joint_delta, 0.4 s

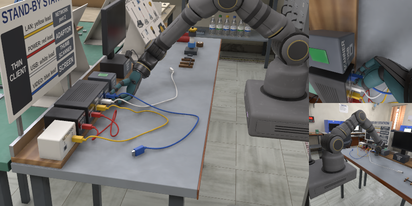R joints -11 47 -19 94 91 49 65, 617 98 40, 67 73 -9, -13 0 -99, 5, tips 10 31 104, 18 47 105, 2 49 106. Torso joints 516. Base. Camera 301 1201 552, 14 -89 -43, -99 -16 2

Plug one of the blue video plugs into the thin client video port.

R490490490522518503482495t506526487i498482491m501490496 B500500500
